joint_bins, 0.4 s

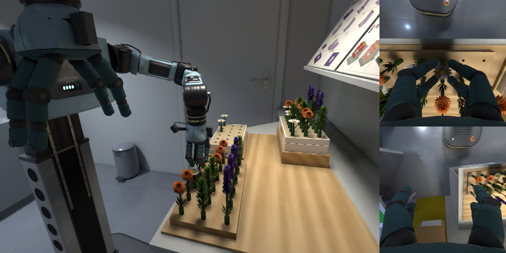R joints 138 55 -124 108 -64 90 135, 438 -252 346, 0 0 -100, 0 100 0, 112, tips 19 -66 131, 19 66 131, -19 66 131, -19 -66 131. L joints 70 37 -87 101 72 -84 -20, 450 117 93, 0 0 -100, -9 100 0, 17, tips 19 16 130, 19 -17 130, -19 -16 131, -19 17 130. Torso joints 729. Base. Camera 685 -422 413, -41 85 -32, 91 42 -6

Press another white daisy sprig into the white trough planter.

128 128 128 128 128 128 128 255 128 128 128 128 128 128 128 128 128 128 128 128 141 145 141 147 145 110 125 5 128 128 128 128 128 128 128 128 128 128 128 128 128 128 128 128
